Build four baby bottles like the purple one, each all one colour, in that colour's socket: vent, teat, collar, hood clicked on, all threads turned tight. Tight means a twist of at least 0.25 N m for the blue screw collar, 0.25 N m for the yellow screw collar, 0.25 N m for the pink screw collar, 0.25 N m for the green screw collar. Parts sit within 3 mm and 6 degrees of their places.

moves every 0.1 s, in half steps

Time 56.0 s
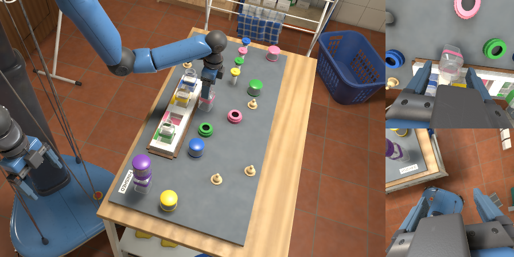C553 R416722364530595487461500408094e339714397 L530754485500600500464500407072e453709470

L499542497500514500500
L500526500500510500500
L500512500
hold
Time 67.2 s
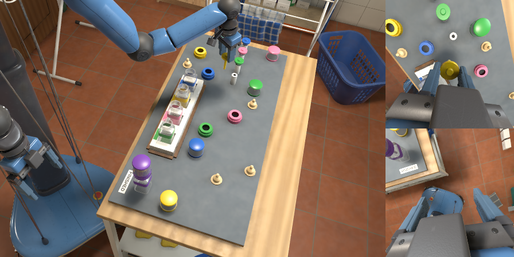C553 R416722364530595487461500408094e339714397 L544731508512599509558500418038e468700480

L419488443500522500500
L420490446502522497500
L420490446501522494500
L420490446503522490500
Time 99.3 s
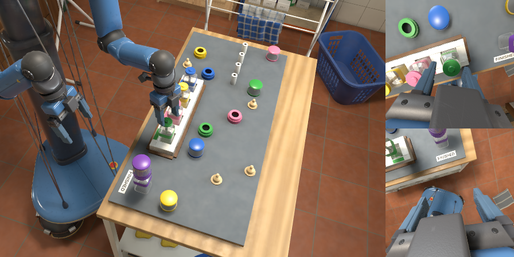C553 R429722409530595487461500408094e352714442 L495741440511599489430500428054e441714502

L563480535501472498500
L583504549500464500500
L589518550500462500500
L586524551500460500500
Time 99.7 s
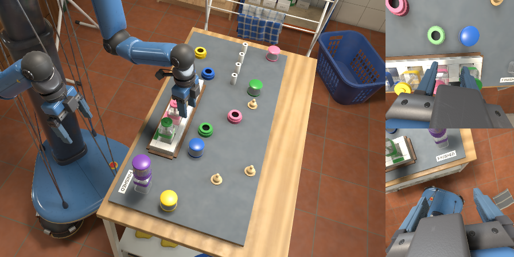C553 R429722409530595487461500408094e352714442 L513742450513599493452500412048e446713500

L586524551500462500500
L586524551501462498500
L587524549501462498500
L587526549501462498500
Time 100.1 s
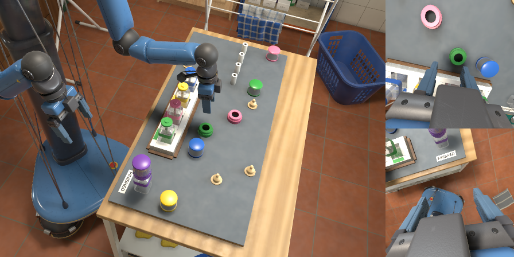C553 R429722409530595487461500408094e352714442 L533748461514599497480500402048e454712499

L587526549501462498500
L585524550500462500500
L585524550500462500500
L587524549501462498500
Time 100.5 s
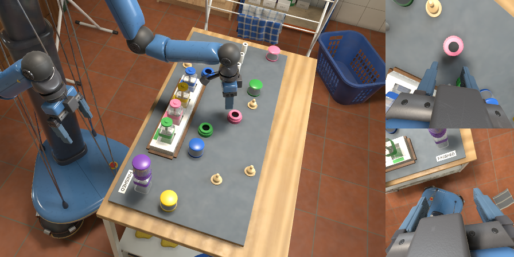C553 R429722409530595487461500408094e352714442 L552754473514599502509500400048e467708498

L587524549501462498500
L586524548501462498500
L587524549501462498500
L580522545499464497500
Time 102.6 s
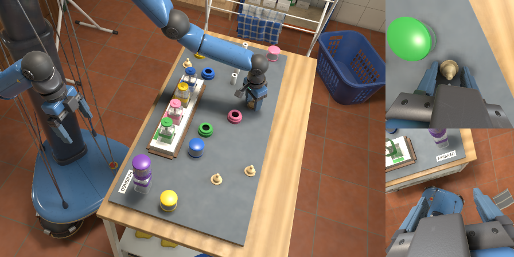C553 R429722409530595487461500408094e352714442 L579774488514599507549500413048e496690498

hold
hold
hold
hold
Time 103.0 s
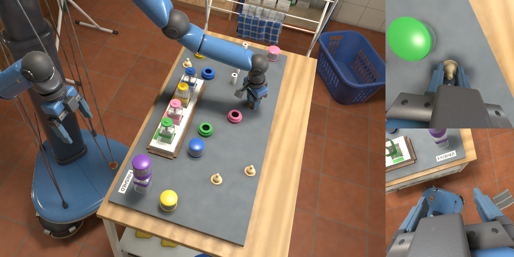C553 R429722409530595487461500408094e352714442 L579774488514599507549500413026e496690498

hold
hold
hold
L489474503500502500500
L474448506502504501500
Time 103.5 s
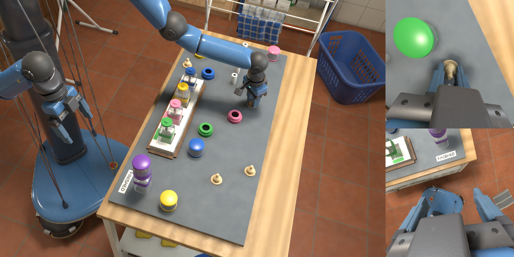C553 R429722409530595487461500408094e352714442 L577770489514599507548500412025e494692498

L450444511501510503500
L431448516499516502500
L419454519500518500500
L413456520500518500500
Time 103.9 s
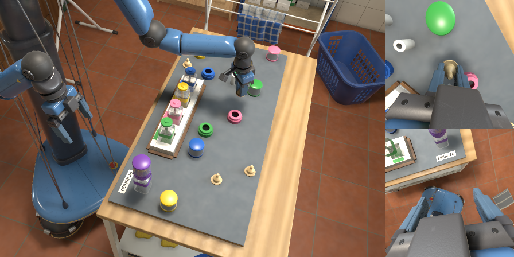C553 R429722409530595487461500408094e352714442 L562758492515599506537500407025e477704502

L413458520501520503500
L413458520501520503500
L413456520500520500500
L413456520500520500500
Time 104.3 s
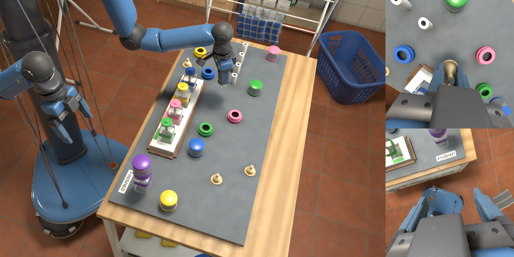C553 R429722409530595487461500408094e352714442 L543749496516599503523500403025e459711506

L413458520501520503500
L413458520501520503500
L413456520500520500500
L413458520500520500500
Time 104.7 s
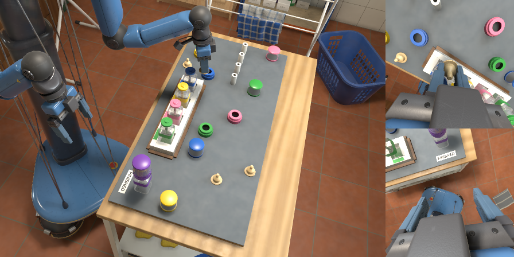C553 R429722409530595487461500408094e352714442 L524739501516599501508500400025e444714508

L426472518500518500500
L442490513502514501500
L466500508
L489502503499502502500
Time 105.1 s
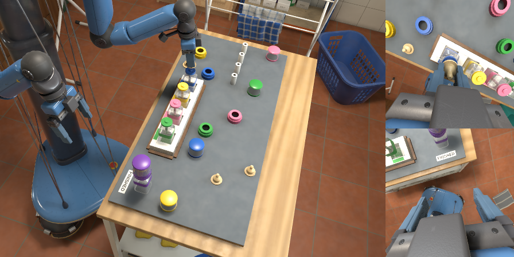C553 R429722409530595487461500408094e352714442 L513736503516599500500500400025e433714510

hold
hold
L500516500502500501500
L500532500
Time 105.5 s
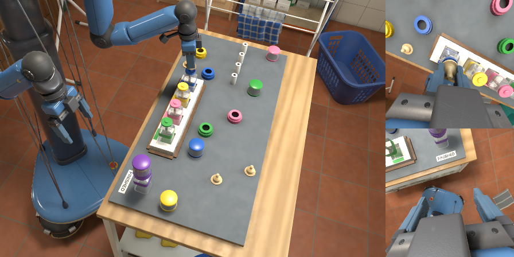C553 R429722409530595487461500408094e352714442 L513738503515599500499500400025e432714510

L500530500500502500500
L500520500
L500510500
L500504500
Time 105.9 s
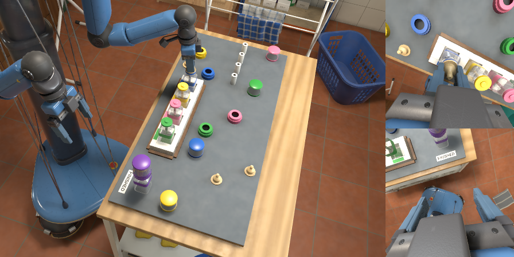C553 R429722409530595487461500408094e352714442 L513743503515599500498500400025e430714510

hold
hold
L500500500
hold
hold
hold
L500500500500500500516
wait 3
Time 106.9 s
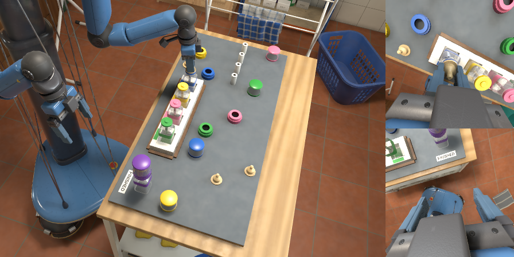C553 R429722409530595487461500408094e352714442 L513743503515599500498500400025e430714510

hold
hold
L500488500
L499458502499498497500
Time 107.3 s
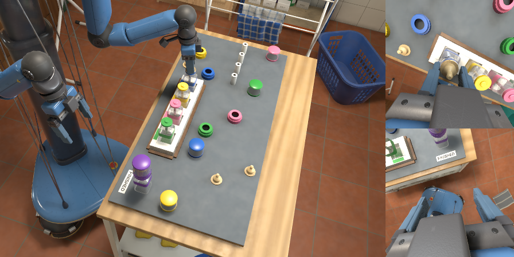C553 R429722409530595487461500408094e352714442 L513743503515599500498500400041e431714510

L498436508500500491500
L499432522500508484500
L498452545502518485508
L495498570504528497500
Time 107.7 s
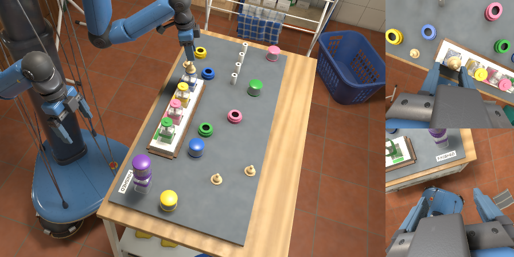C553 R429722409530595487461500408094e352714442 L513729509525597499492501400041e431714509

L496534589504534509500
L496546597504536514500
L497546595503536511500
L497544595501536507500
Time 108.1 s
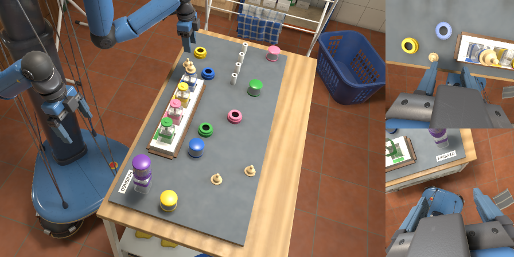C553 R429722409530595487461500408094e352714442 L512738529517598495465501406049e434714509

L496554585501532507500
L497574555501522503500
L499586527502512501500
L500582509
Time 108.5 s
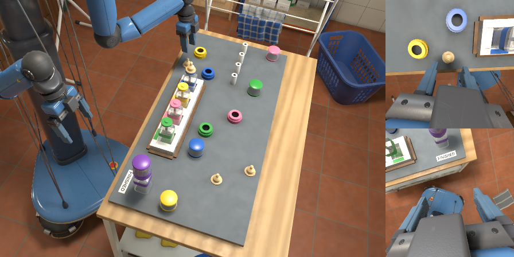C553 R429722409530595487461500408094e352714442 L511753542513599492449500414049e436714510

L497564501
L498532499
hold
hold
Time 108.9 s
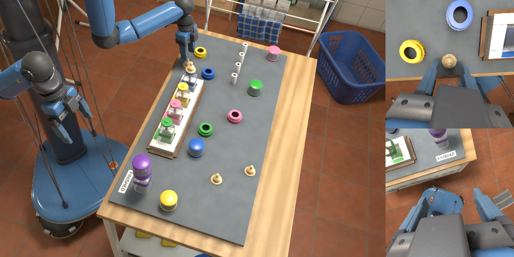C553 R429722409530595487461500408094e352714442 L511762542512599493449500414049e434714509

L500518500
L500536500
L501544498498500499500
L501544498
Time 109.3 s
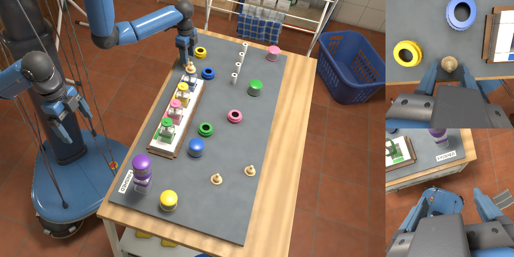C553 R429722409530595487461500408094e352714442 L511768542513599492449500414049e434714509

L500534500
L499520502
L499510502
hold
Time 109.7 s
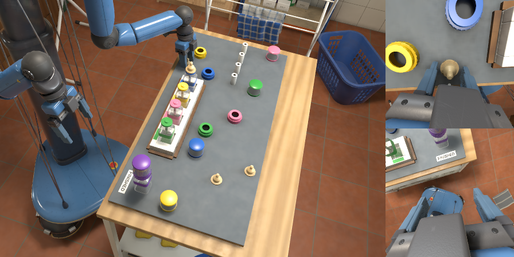C553 R429722409530595487461500408094e352714442 L511774542513599492449500414049e434714509

hold
L500498500500500500471
hold
hold
L500500500
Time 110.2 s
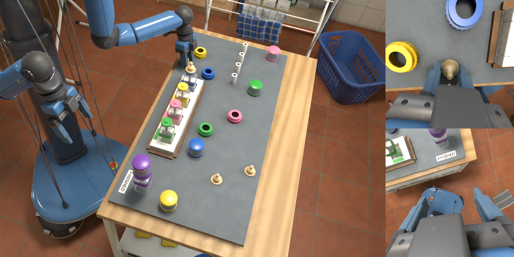C553 R429722409530595487461500408094e352714442 L511774542513599492449500414036e434714509

hold
hold
hold
hold
L500470500
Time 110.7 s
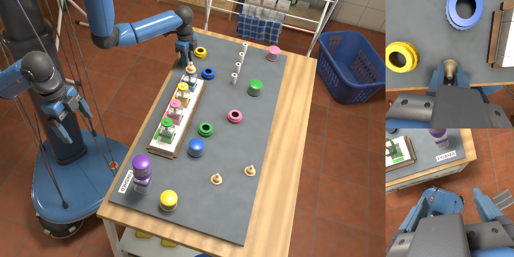C553 R429722409530595487461500408094e352714442 L511773542513599492449499414024e434714509

L502438497
L510422483
L520420465502500501500
L534438443
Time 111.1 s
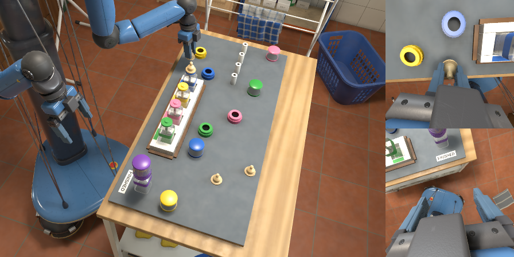C553 R429722409530595487461500408094e352714442 L514756537513599493449501414024e435714509

L544462426
L549474417
L550478415
L544480413
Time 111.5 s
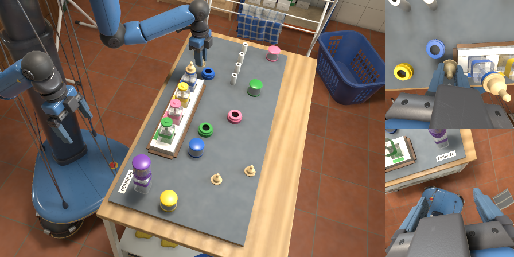C553 R429722409530595487461500408094e352714442 L525750518512599494449501414024e441714511

L539478410
L525476406
L510476405
L493474407
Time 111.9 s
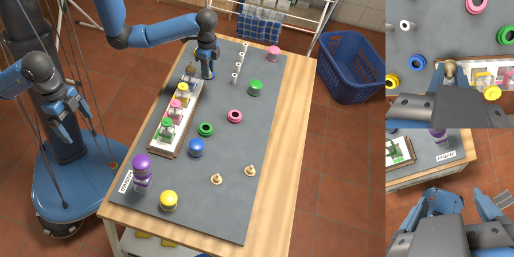C553 R429722409530595487461500408094e352714442 L530745498513599493449501414024e447714509

L476474408
L456476416
L443476422
L435478427
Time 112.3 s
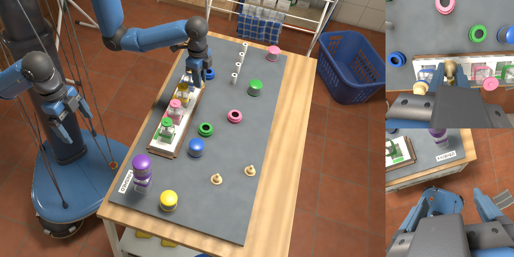C553 R429722409530595487461500408094e352714442 L520739479513599493449501414024e444714507

L431480431498502499500
L430480433497502498500
L430484436497500498500
L441496446
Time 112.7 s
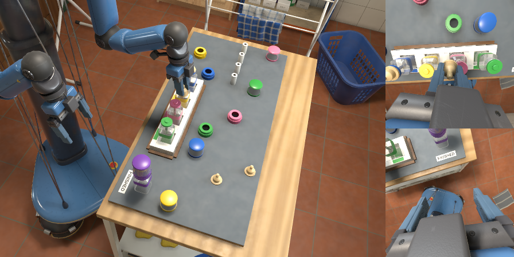C553 R429722409530595487461500408094e352714442 L504735464515599492449501414024e437714508

L456508459501500503500
L478508478
hold
hold
